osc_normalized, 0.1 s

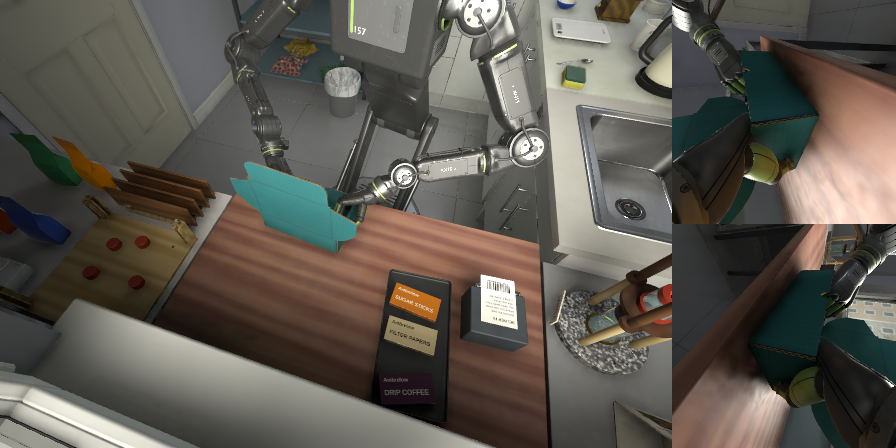R 470 -102 30, 77 0 -64, -5 100 -6, 4, tips 15 37 124, 22 55 124, 5 55 124, -12 55 121, -28 57 109. L 444 119 29, 74 12 -66, -14 99 2, 4, tips 14 -36 124, 19 -55 124, 4 -55 124, -12 -55 121, -27 -55 109. Base. Camera 851 352 770, -47 -30 -83, -53 85 -1

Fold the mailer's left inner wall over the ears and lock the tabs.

[0.000, 0.002, 0.000, 0.000, 0.000, 0.000, 1.00, 0.000, 0.000, 0.000, 0.000, 0.000, 0.000, 0.000, 0.000, 0.000, 0.000, 0.000, 0.000, 0.000, 0.000, 0.000, -0.002, 0.004, 0.004, 0.000, 0.000, 0.000, 0.99, -0.011, 0.024, 0.016, 0.006, -0.007, 0.006, 0.000, 0.000, 0.000, 0.000, 0.000, 0.000, -0.009, -0.006, 0.004, 0.000, 0.000, 0.000]
